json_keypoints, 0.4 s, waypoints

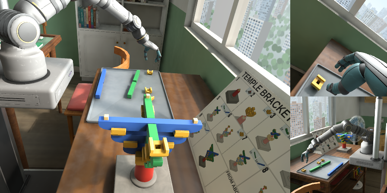R 543 371 104, 3 18 -98, 98 -18 0, 41, tips 12 13 105, 20 66 106, 5 66 105. Base. Camera 398 -684 493, 11 85 -51, 99 -7 10
{"arm": {"points": [539.3, 349.6, 221.9, 513.2, 376.6, 103.9, 573.1, 365.7, 103.9], "thumb": [12.1, 12.6, 104.5], "index": [20.2, 66.3, 105.6], "middle": [5.5, 65.9, 105.1]}, "base": [0.0, 0.0, 0.000]}

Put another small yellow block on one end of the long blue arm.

{"arm": {"points": [540.3, 365.9, 184.8, 514.7, 395.0, 67.2, 575.0, 383.9, 67.3], "thumb": [12.2, 12.4, 104.5], "index": [20.2, 66.7, 105.6], "middle": [5.4, 66.0, 105.1]}}
